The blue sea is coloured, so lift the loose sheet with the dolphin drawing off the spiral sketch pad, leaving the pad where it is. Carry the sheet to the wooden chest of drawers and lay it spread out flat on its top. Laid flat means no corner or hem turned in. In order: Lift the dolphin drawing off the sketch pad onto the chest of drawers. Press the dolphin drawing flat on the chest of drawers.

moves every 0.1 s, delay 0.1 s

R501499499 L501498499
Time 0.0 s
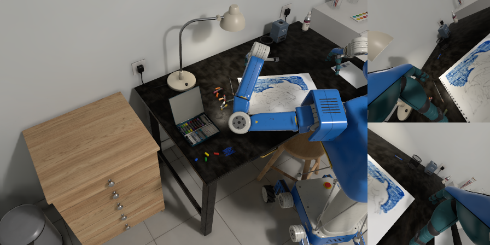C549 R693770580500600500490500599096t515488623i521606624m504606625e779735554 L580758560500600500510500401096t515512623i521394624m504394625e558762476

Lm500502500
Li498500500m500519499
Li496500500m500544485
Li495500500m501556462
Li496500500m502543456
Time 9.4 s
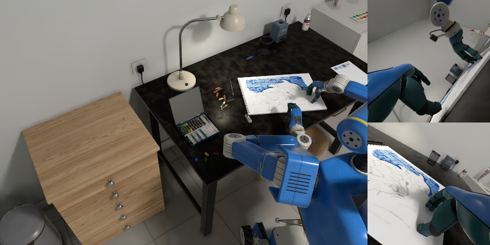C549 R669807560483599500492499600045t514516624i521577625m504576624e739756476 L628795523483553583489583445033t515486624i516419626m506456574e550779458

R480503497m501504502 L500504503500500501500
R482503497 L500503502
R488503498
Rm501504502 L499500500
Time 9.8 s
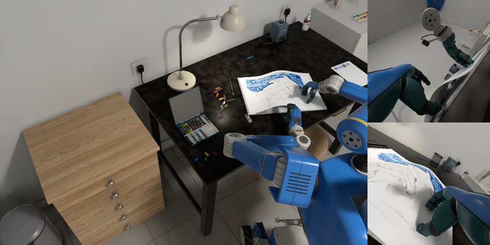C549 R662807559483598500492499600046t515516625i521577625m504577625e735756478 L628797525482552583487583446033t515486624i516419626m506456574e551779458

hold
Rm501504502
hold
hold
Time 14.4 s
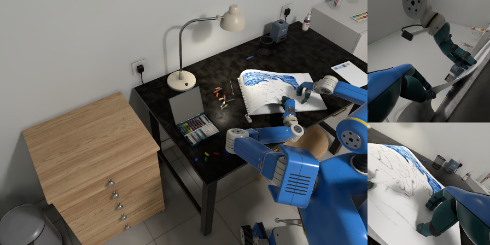C549 R656807559483598500492498600047t515516625i521577625m504578625e731757480 L626798543482549585487585448000t515459625i517448626m506456570e554776462

R500493497 Lm500500497
R503485498m500498501 L499496499502500497500m500500497
R507477498499500501500m499500500 L498491498503500495500m500500497
R515476497499500503500 L495486497505500491500m500500497
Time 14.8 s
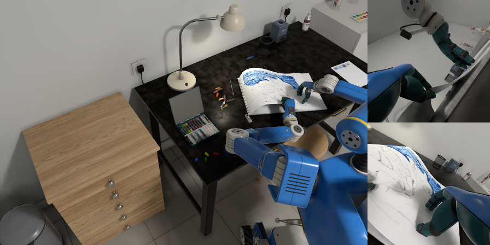C549 R656805558483598499491500600046t515516625i521577625m505577626e731755480 L626798544482549586487585449000t514458625i517448626m506456566e554776462

R521481495499500504500 L494482498506500488500
R526487494500500505500 L492479498507500485500m500499498
R525491494500500505500 L492477498508500484500e494501496
R521493495 L491477497509500483500
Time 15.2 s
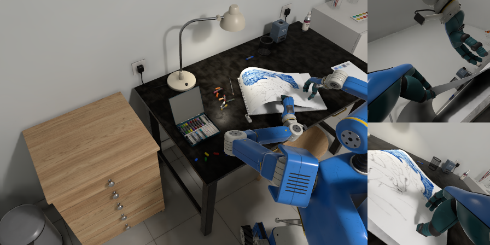C549 R663797557478598498492500600046t515516625i521577625m504577626e739752477 L624792543489544589501590455000t514458625i516448626m506456563e551778460

R515494496499500503500 L491477497509500483500
R507496498 L488479498508499483500
L485479498507499482500
R500499499 L482481498507499482500e494503494
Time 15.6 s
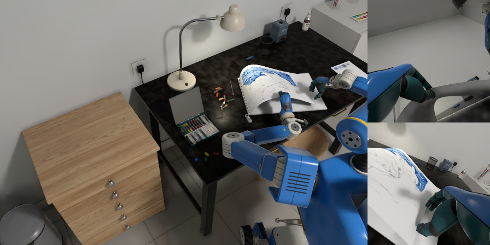C549 R670796556474596498491500600046t515516625i521577625m504577626e745752473 L620783543498535593522591466000t514458624i517448626m506455563e549779458

R499499498 L480482498506498482500e493502494
R493502499 L478483499506498482500e493502493
R487506500e489508506 L478483499506498482500
R480510500e485510508 L479485500505498484500
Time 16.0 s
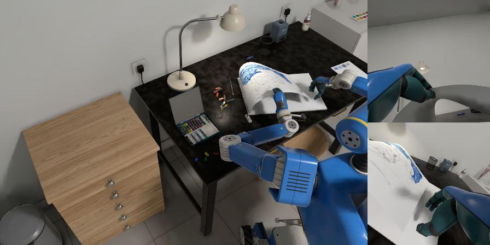C549 R669796556474596497492500600046t515516625i521577625m504577626e744752473 L613776543504527596545585474000t514458625i517448626m506455563e546780455

R478513499e484512508 L482487499505498486500
R483512499 L486489499504498489500
R490512499 L490492499503499492500
R496512500 L494496500
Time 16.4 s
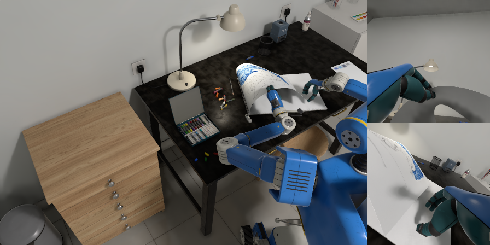C549 R661801556474596497491500600046t515516625i521577625m504577626e739756476 L605771543507520598561576480000t514458625i517448626m506455563e544781452

R498512499
R499512499
R499510499 L500498499
R500507499m500501500
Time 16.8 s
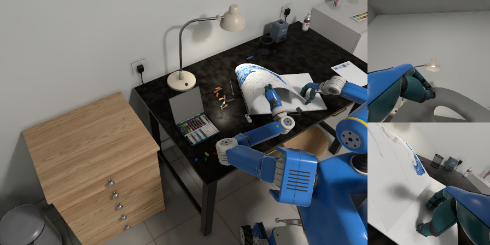C549 R660806556474596498491500600046t515516625i521577625m504577625e738758476 L604770543507518598564574481000t514458625i517448626m506455563e543781452

hold
Rm500502501
hold
Rm500503502
